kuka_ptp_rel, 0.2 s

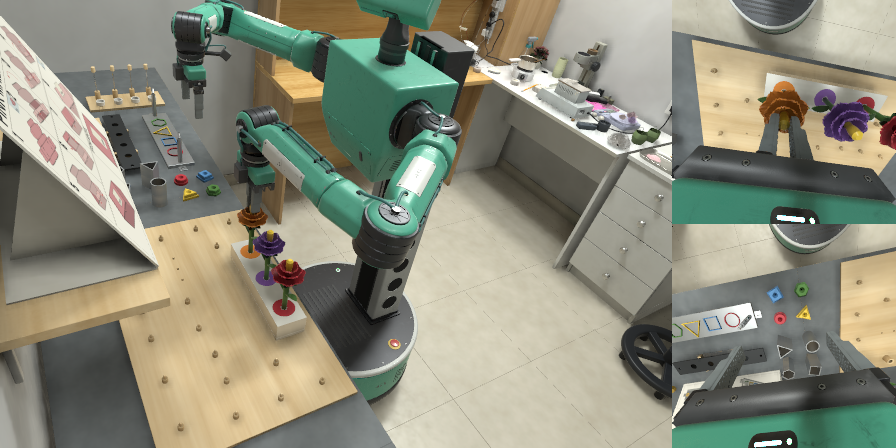R joints 96 57 -80 118 -80 101 -117, 496 -265 267, 0 0 -100, 2 100 0, 110. L joints 90 41 -83 119 93 -96 78, 482 141 207, 0 1 -100, 1 100 1, 14. Torso joints 613. Base. Camera 880 1002 922, -47 -63 -62, -86 50 15

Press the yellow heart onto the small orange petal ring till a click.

R: PTP_REL {A1 0.26, A2 -0.08, A3 0.14, A4 -0.13, A5 0.28, A6 0.26, A7 0.03}
L: PTP_REL {A1 1.59, A2 0.17, A3 -0.93, A4 -0.12, A5 1.10, A6 0.49, A7 -0.18}
L: GRIP(12.5)
SET_torso({t1 -2.9})
